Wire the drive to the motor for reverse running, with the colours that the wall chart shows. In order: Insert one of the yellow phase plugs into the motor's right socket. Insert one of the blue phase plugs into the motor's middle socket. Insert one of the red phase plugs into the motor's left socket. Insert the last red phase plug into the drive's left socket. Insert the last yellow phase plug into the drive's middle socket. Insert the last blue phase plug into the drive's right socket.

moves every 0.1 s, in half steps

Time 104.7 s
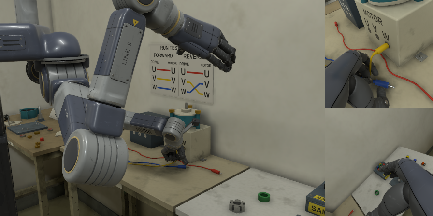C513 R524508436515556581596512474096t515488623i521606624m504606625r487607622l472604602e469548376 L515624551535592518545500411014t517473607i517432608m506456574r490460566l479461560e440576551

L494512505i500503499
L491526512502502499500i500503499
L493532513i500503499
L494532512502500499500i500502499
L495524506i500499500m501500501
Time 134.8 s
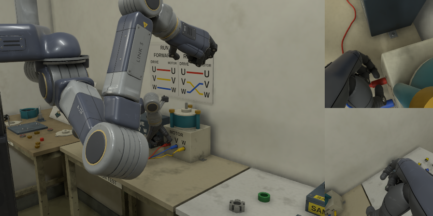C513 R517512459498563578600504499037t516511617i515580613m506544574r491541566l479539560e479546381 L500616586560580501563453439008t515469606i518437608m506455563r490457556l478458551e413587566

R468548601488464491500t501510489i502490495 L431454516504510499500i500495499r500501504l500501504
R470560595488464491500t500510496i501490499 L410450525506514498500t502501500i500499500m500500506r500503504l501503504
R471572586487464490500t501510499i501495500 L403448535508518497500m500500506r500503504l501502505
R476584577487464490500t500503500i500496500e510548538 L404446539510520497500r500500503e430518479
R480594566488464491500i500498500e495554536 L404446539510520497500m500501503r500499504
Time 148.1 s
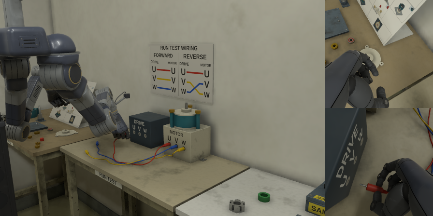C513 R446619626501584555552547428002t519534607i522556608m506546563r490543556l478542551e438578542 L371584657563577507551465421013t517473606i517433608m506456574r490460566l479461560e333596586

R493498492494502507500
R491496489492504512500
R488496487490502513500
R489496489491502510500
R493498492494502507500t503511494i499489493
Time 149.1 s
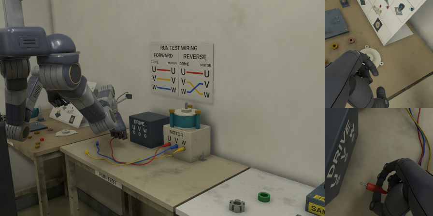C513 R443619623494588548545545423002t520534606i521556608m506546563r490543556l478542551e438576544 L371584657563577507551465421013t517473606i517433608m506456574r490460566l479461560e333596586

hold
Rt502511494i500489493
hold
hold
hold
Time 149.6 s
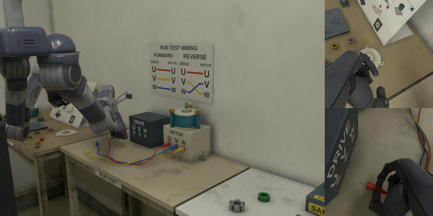C513 R443619623494588548545545423002t521534606i522556608m506546563r490543556l478542551e438576544 L371584657563577507551465421013t517473606i517433608m506456574r490460566l479461560e333596586

R503500503499500503500
R509500507498500505500
R515500511497500508500
R519500514496500510500
R519498516496500510500
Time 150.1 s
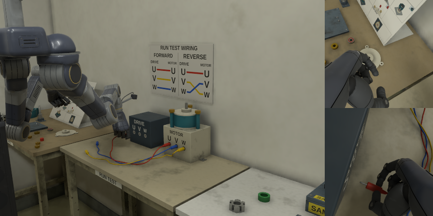C513 R446619626487588545542546422002t521534606i522556608m506546563r490543556l478542551e439572548 L371584657563577507551465421013t517473606i517433608m506456574r490460566l479461560e333596586

R518498517497500508500
R513498512
R509498507
R509498505500500500500
R509498505
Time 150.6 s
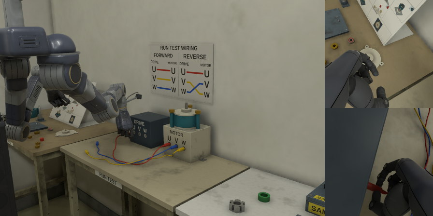C513 R449619630485589544541546421002t521534606i522556608m506546563r490543556l478542551e439567552 L371584657563577507551465421013t517473606i517433608m506456574r490460566l479461560e333596586

R509498505
R511498506t502512494i500487491
R515496509t502514493i500485489
R518496512t503517491i502483488
R517498510t502519490i504483488
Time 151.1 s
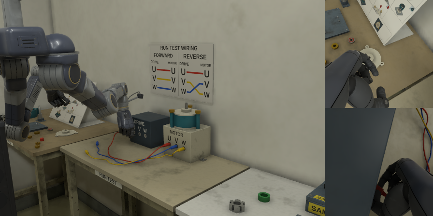C513 R451619631485589543540545421001t523535605i518557609m506546563r490543556l478542551e439563554 L371584657564577507551465421013t517473606i517433608m506456574r490460566l479461560e333596586

R515498509t501520488i505480484
Rt500521487i506477481
Rt498520488
Rt496520488
hold
hold
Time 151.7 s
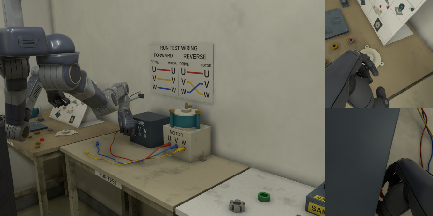C513 R452619632485589543540546421000t527537605i518557609m506546563r490543556l478542551e439562555 L371584657564577507551465421013t517473606i517433608m506456574r490460566l479461560e333596586

hold
hold
R500498496t494519488
R495498487
R483498479
R474498474e504528477
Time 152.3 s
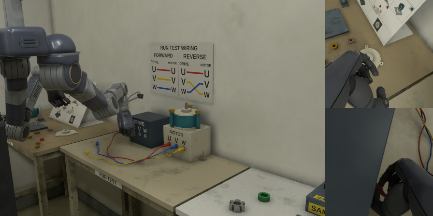C513 R450619630485589544541546421000t522536606i518557609m506546563r490543556l478542551e439565553 L371584657563577507551465421013t517473606i517433608m506456574r490460566l479461560e333596586

R469498467t497516490i505479483m500500499
R469498467t498512493i504483486m500500498r499501498l500501499
R473500472t498508496i503487490
R481500480i503488491r500500499
R491498489m500500501l500499500
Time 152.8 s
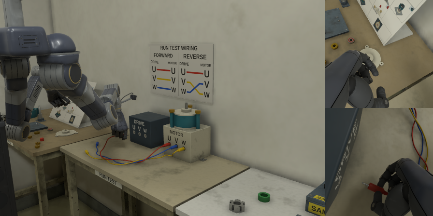C513 R443619623486589544541546421002t518534606i519556608m506546561r490544555l478543550e439573547 L371584657564577507551465421013t517473606i517433608m506456574r490460566l479461560e333596586

hold
hold
hold
hold
R499500498
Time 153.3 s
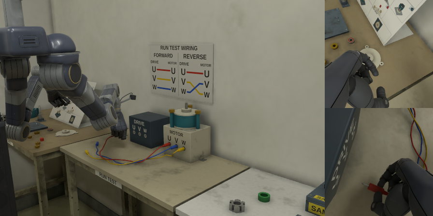C513 R442619623485589544541546421002t517534606i519556608m506546562r490543555l478542550e439573547 L371584657563577507551465421013t517473606i517433608m506456574r490460566l479461560e333596586

hold
hold
hold
hold
R504498500503498497500
R509498505506494493500
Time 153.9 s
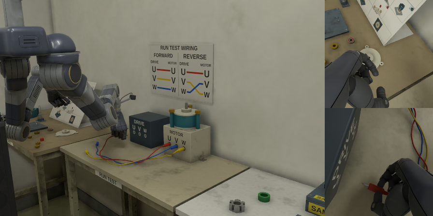C513 R443619623486589544542546422002t517534606i519556607m506546562r490543555l478542550e439573547 L371584657563577507551465421013t517473606i517433608m506456574r490460566l479461560e333596586

R515500509508490488500
R518500512511488485500
R518498512513488484500
R518498512512490487500
R515500511508494493500
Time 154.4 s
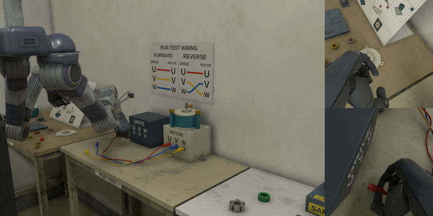C513 R447619627492586551554547430002t517534606i519556607m506546562r490543555l478542550e440575544 L371584657563577507551465421013t517473606i517433608m506456574r490460566l479461560e333596586

R509500507
R505498502
hold
hold
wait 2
R500498500
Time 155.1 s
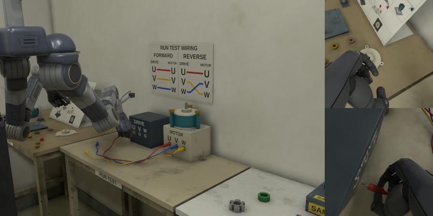C513 R449619629493585552556547432002t517534606i519556607m506546562r490543555l478542550e440574545 L371584657563577507551465421013t517473606i517433608m506456574r490460566l479461560e333596586

R503498501
R505498502
R505498502
R506498504
R507498506
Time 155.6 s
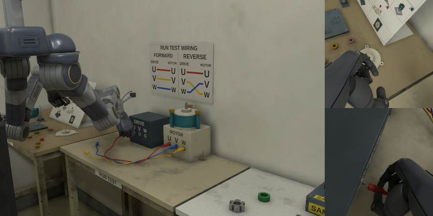C513 R451619630493585552556547432002t517534606i519556607m506546562r490543555l478542550e441573546 L371584657563577507551465421013t517473606i517433608m506456574r490460566l479461560e333596586

R509498507
R511498506
R513496510t502511495i503487491r500500501l501500501
R516494513t503513494i503485490
R515496511t503516492i504483487
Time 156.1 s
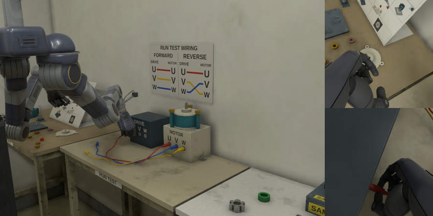C513 R453619632492585552556547432002t516534606i519556607m506546562r490543556l478542551e441571548 L371584657564577507551465421013t517473606i517433608m506456574r490460566l479461560e333596586

R516494513t504518491i505481486
R517494515501502497500t505520489i505479484
R516494513t505522487i505478481
R513492512502500499500t505523485i505478484
hold
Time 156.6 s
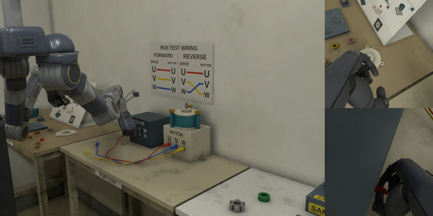C513 R454619633493586551556546431001t515535605i519557608m506546562r490543556l478542551e440569550 L371584657564577507551465421013t517473606i517433608m506456574r490460566l479461560e333596586

R509494507
R503496501
R502496499
hold
hold
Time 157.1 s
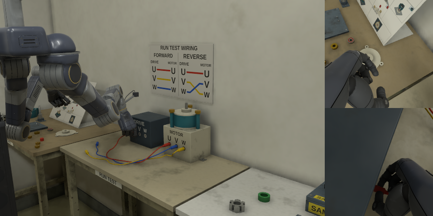C513 R454619633493585552556546431001t516536606i519557608m506546562r490543556l478542551e441570549 L371584657563577507551465421013t517473606i517433608m506456574r490460566l479461560e333596586

hold
R501498497
R498498496
R498498496
R498498496t503519488i504481487
Rt503514491i503485490m500500499r499501498l500501499
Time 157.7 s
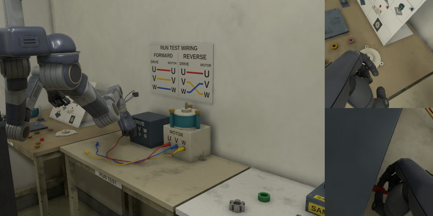C513 R454619633493585552556546431001t516535606i519557608m506546562r490543556l478542551e441570548 L371584657563577507551465421013t517473606i517433608m506456574r490460566l479461560e333596586

Rt502510494i502489493
Rr500500499
Rm500500501l500499500
Rt501505497i501494497
R499498498t500500501i500499500m500500501l500500501
Rt500498500i500501500m500500499l500501500
R501498497t500497500i500502500m500500499
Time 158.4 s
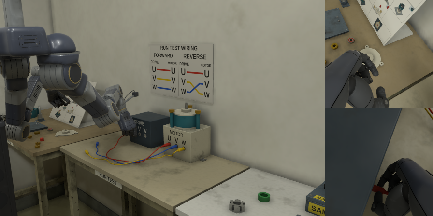C513 R453619633493585552556546431003t516534606i518558608m506546562r490543555l477542550e441570548 L371584657563577507551465421013t517473606i517433608m506456574r490460566l479461560e333596586

R501492493t500496501i500503500
R501480487t500493500i499509499m500499503r500499502l500500501
R486476471501492497500t501495500m500499506r500499504l501497503
R460484456501480491500i499505499m500498509r500498507l501497506e506538461
R440494449500466485500i500501500m500498508r500499504l501497506e502544452
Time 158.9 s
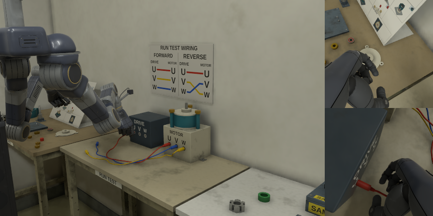C513 R448615626491585551565544438013t517527606i517567607m506544569r490542560l478540554e442575543 L371584657563577507551465421013t517473606i517433608m506456574r490460566l479461560e333596586

R433500452501456480500m500500506r500497504l501499503e497544450
R432504456502452480500m500500504r500498504l501500502e495540450
R433506458502450480500l501500502e495536450
R433506458502448478500e496530452
R431506459502448478500r500500502l500500502e494528455
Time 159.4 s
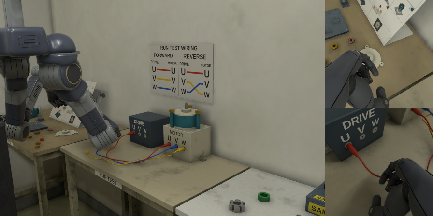C513 R429616614485587547594528478013t517527606i518567608m506543574r490539565l479539558e441586529 L371584657563577507551465421013t517473606i517433608m506456574r490460566l479461560e333596586

R433506458502450478500r500501501e494526455
R433510458502450478500r500501501e494522453
R434514460502450480500l500500501e494520453
R437518461502452480500
R444518464503456481500
